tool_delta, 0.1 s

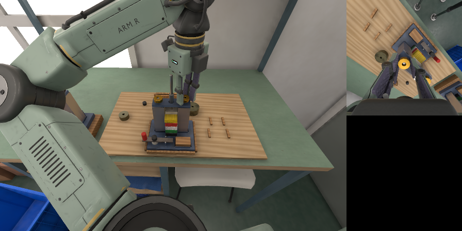R 34 271 333, 0 100 1, -74 0 -68, 26. Base. Head -17 47. Camera 453, 0 73 68, 100 0 0

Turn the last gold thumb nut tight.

R500500500500500525515 B500500500
